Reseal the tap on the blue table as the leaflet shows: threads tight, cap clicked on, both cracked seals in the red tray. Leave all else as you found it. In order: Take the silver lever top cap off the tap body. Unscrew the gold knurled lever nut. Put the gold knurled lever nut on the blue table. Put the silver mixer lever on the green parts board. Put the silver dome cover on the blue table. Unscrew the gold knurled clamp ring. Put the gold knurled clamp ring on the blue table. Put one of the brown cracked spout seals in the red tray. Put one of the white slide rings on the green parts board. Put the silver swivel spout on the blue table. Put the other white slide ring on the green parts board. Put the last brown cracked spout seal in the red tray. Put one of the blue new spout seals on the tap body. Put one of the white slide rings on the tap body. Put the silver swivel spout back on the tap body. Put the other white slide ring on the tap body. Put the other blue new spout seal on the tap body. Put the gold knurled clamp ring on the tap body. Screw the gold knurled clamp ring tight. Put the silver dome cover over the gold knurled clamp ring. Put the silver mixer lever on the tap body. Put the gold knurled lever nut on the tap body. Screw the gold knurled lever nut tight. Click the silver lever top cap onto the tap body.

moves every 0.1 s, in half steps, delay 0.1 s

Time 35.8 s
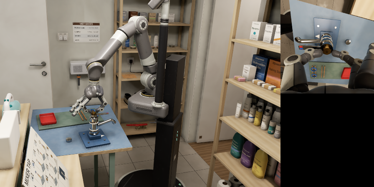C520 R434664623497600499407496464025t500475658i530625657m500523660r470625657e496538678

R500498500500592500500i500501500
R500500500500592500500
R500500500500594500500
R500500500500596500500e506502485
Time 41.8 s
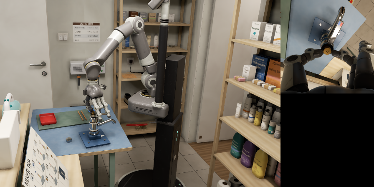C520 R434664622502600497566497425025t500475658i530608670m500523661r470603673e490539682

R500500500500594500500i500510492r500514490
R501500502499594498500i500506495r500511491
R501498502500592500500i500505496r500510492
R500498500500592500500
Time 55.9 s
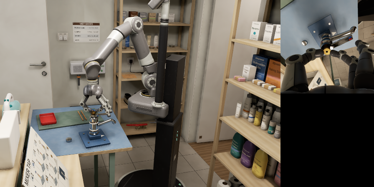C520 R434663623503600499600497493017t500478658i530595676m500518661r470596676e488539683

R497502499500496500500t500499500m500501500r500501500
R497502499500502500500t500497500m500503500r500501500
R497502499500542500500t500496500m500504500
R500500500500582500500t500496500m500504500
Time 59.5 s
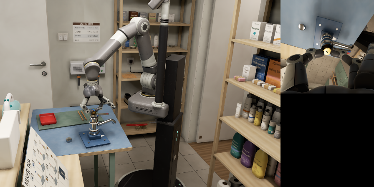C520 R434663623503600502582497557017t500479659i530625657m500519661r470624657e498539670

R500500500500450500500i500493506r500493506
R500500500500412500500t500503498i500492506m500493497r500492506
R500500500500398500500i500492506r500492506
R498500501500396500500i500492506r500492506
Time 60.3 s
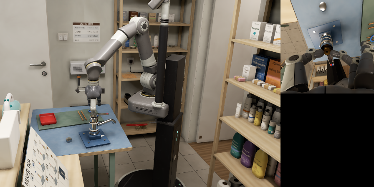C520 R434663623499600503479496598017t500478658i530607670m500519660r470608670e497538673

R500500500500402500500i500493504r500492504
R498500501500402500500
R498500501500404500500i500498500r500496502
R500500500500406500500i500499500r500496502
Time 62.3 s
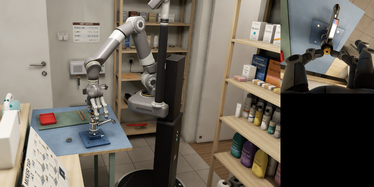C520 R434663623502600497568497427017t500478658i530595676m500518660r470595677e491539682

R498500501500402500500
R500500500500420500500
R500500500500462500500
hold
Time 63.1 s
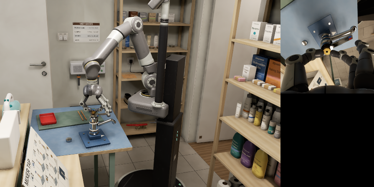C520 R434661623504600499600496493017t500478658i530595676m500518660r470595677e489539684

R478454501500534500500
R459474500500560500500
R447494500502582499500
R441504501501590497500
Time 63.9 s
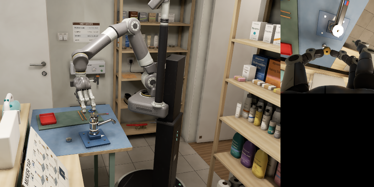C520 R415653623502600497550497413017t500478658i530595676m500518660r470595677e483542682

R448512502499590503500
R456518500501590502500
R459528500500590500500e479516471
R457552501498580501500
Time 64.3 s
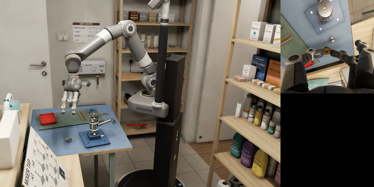C520 R404656623500600497481497402017t500478658i530595676m500518660r470595677e477545678

R459578500499570503500
R469596499501560502500
R484604500500552500500
R491604500498548501500
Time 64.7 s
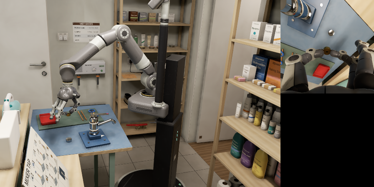C520 R395672623498600498431497428017t500478658i530595676m500518660r470595677e468552670

R494598501499544503500
R496578500499534503500
R497552499499522503500
R498524501499512503500
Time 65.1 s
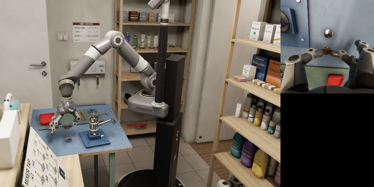C520 R393693623498600499411497454017t500478658i530595676m500518660r470595677e460561663

hold
hold
hold
hold
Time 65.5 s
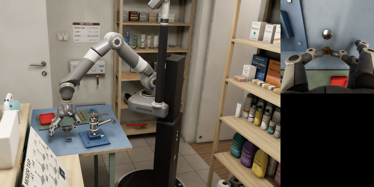C520 R393696623497600499409496459017t500478658i530595676m500518660r470595677e459562662

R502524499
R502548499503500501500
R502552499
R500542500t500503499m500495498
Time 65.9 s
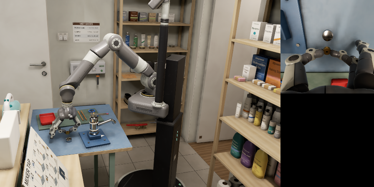C520 R393701623496600500409497459017t500478658i530595676m500518660r470595677e457565660

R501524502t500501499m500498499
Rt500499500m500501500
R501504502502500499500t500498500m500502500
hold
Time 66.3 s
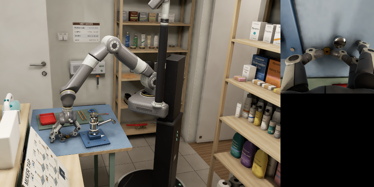C520 R393707623495600500409496459017t500478658i530595676m500518660r470595676e456567659

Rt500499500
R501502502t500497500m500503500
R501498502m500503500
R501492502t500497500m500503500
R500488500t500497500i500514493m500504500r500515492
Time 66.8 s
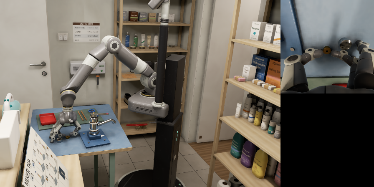C520 R393706623495600500409496459023t500475658i530595676m500522660r470595676e456567659

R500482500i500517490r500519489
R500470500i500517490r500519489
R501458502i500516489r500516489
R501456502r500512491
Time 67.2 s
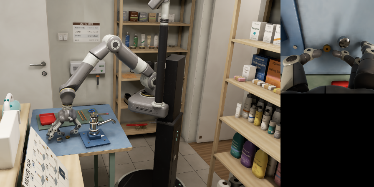C520 R393702623496600500409496459029t500473657i530610668m500525660r470611667e457565660

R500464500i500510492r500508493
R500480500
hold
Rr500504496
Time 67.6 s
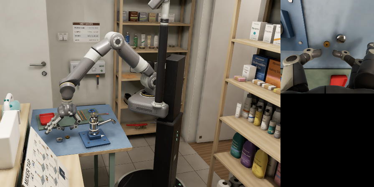C520 R393695623496600500409496459030t500472657i530623658m500526660r470622660e460562661

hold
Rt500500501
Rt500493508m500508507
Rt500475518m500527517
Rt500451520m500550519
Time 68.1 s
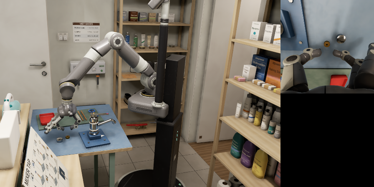C520 R393695623496600501409497459037t500469662i530624657m500530664r470621660e460562661

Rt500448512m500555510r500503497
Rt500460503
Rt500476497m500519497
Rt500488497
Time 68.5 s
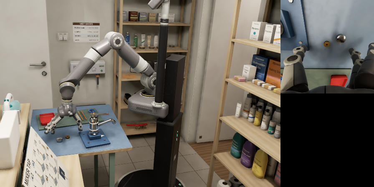C520 R393695623496600501409497459148t500415678i530624657m500587679r470621661e460562661

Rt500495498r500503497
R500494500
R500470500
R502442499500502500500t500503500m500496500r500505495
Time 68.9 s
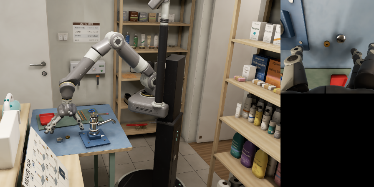C520 R393693623496600501409497459152t500408676i530624657m500590678r470619662e461561661

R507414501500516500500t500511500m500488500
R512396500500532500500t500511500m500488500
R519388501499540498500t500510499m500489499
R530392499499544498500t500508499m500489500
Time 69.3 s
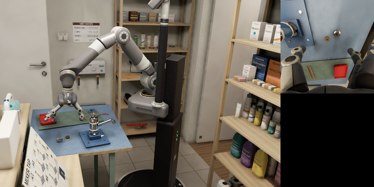C520 R395673623496600501403496475137t500418677i530624657m500578678r470619662e469554664

R548414500501560497500t500507499m500488500
R566438499501576497500t500506500m500488500
R577466498501580497500t500507500m500488500
R582486499499582498500t500508500m500488500
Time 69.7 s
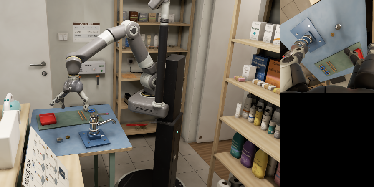C520 R406656623497600501403496525115t500426676i530624657m500565678r470619662e483545667

R585498500499582498500t500508500m500488500
R590502500499580498500t500509500m500488500
R584502498499574498500t500509500m500488500
R567502501499560498500t500509500m500488500
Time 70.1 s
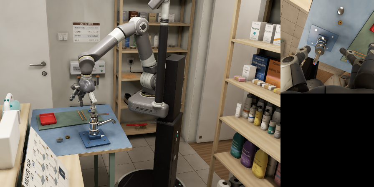C520 R426655623498600501436498577092t500435676i530624657m500550678r470619662e496539671

R547502501499542498500t500510500m500489500
R522502499501520497500t500510500m500495500
Rt500510500m500496500
Rt500510500
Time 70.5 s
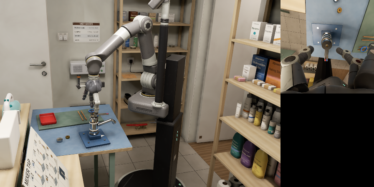C520 R434655623499600502459498591071t500445676i530624657m500540678r470619662e502537674

Rt500511500
Rt500507500
Rt500502499i500498502m500494499r500504496
Rt500504499i500493506m500490498r500499500
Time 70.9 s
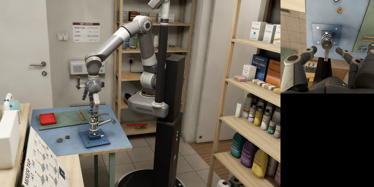C520 R434656623500600502459498591060t500455676i530624657m500538678r470619662e502537674

R501512502t500502500i500501500m500499500r500506495
R501532502t500508499i500499501m500494499r500505496
R500544500500502500500t500504500i500504497m500506501r500505496
R500544500r500504496
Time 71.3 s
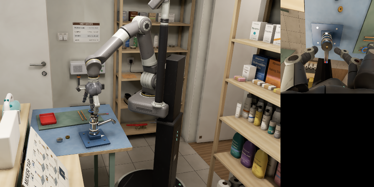C520 R434660623500600502459498591049t500459676i530623659m500532677r470621660e501537673

R501530502r500503497
R501512502
Rr500505496
hold
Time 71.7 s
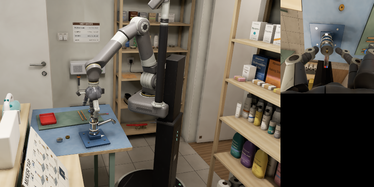C520 R434666623500600502459498591053t500460676i530625657m500537678r470621660e498539670

Rt500504500m500495500r500503497
hold
Rt500504500
Rt500504500m500495500
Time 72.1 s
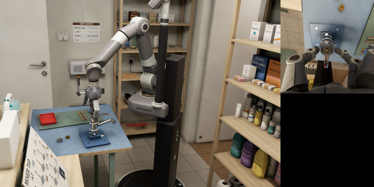C520 R434666623500600502459498591047t500463676i530625657m500533678r470625657e498539670

Rt500504500m500496500
Rt500504500m500496500
Rt500504500m500496500
Rt500501500m500499500
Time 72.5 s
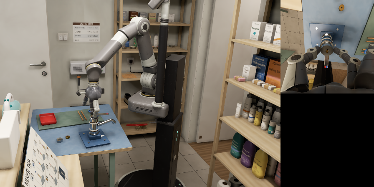C520 R434666623500600502459498591040t500467676i530625657m500530678r470625657e498539670

Rt500507498i500498502m500489497r500497503
Rt500514496i500494505m500478492r500493506
Rt500519494i500492507m500471489
Ri500492507r500492506
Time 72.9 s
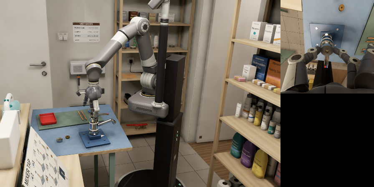C520 R434666623500600502459498591036t500468675i530621660m500528677r470621660e498539670

Rt500519494i500492506m500472489r500492506
Ri500492506r500492506
Ri500493505r500492505
Ri500493505r500492505
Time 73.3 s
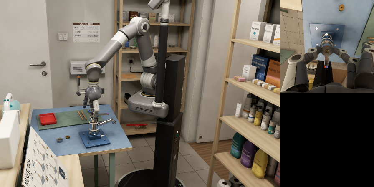C520 R434666623500600502459498591036t500468675i530612667m500527677r470612667e498539670

Ri500496503r500492505
R500490500r500492505
R500474500i500500499r500492504
R500460500
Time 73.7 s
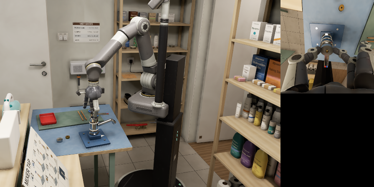C520 R434664623500600502459498591036t500468675i530607671m500527677r470602673e498538670

R500452500
R495450512m500472490r500496502
R486452536
R474466563501500497500
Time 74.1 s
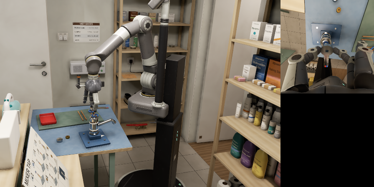C520 R433654625499600501459498591036t500468675i530602674m500527677r470596676e502537675

R464488587502500495500
R458504600503500494500
R457512602
R459520599503500496500
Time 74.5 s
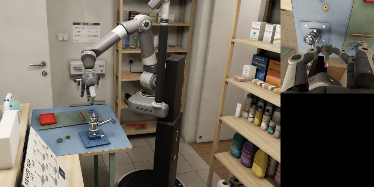C520 R425652644502600502459499591036t500468675i530602674m500527677r470595677e502536680

R461530598503500496500
R459542594503500496500e462512489
R462554588
R464560582502500499500
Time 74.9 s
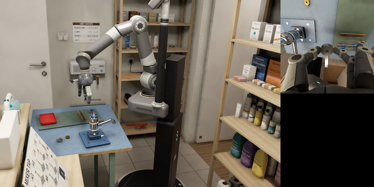C520 R416660666506600503459499591036t500468675i530602674m500527677r470594677e496537680

R467564583502500499500
R467566583502500499500
R466568581
R467566580502500499500
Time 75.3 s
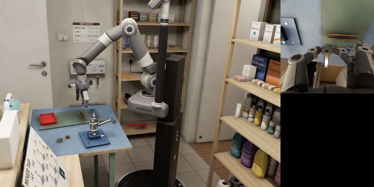C520 R408675685508600504459499591036t500468675i530602674m500527677r470594677e482543678

R468564578
R472554569
R479540549501500502500
R488522527
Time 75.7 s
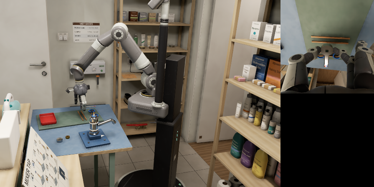C520 R402688701509600505459499591036t500468675i530602674m500527677r470594677e467551681

R494508510
hold
hold
hold
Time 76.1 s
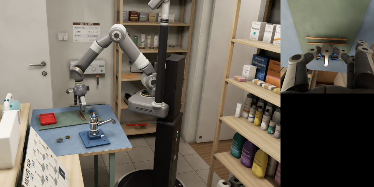C520 R400690703508600505458499591036t500468675i530602674m500527677r470594677e464553682

R496522497
R493546495499502498500
R494552497
R499542498t500514496i500505497m500479493
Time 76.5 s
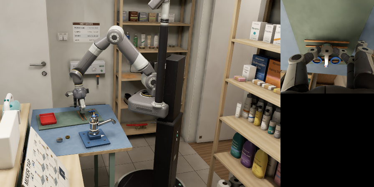C520 R399697703509599504459500591036t500468675i530602674m500527677r470594677e460556682

R502522499t500505499i500502499m500492498
Rt500499500i500501500m500501500
R500506500t500497501m500501500
Rt500496500m500502499
